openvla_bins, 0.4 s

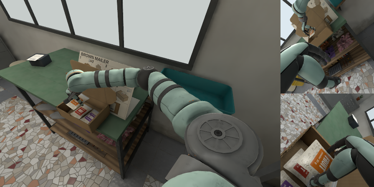R -341 40 641, 0 69 72, -84 -40 37, 45, tips 12 -1 105, 13 75 105, 5 38 52. L -407 316 226, -3 69 72, -27 69 -67, 40, tips 13 -13 104, 18 -65 105, 3 -66 105. Base. Head -45 38. Camera 1423, 6 -75 -66

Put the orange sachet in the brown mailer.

119 164 164 128 128 128 96 128 128 128 128 128 128 128 128 128 128 128 128 128 128 128 127 128 128 128 128 128 128 128 128 128 128 128 128 128 128
